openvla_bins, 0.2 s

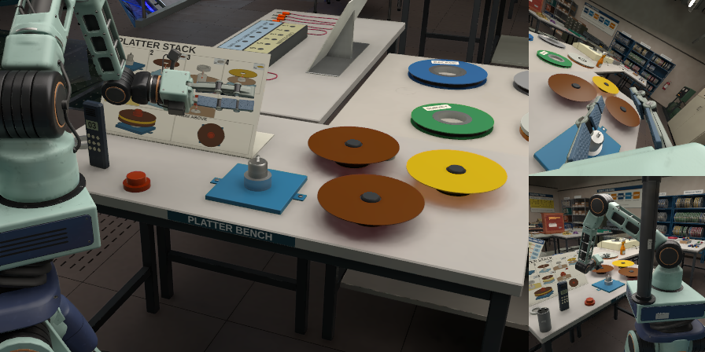R -43 -171 1563, 99 11 1, 4 -32 -95, 59. Base. Camera 768, 1 -89 -45

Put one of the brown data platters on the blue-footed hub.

141 136 152 101 117 122 88 128 128 128
